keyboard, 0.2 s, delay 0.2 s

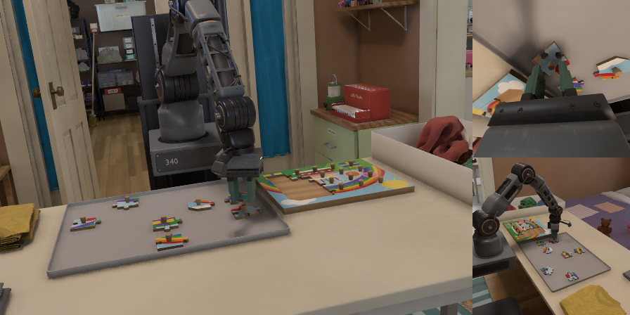R -18 373 1044, 0 100 0, -97 0 25, 27. Base. Camera 424, -2 26 96, 100 9 0

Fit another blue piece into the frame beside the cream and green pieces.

> f9 s1
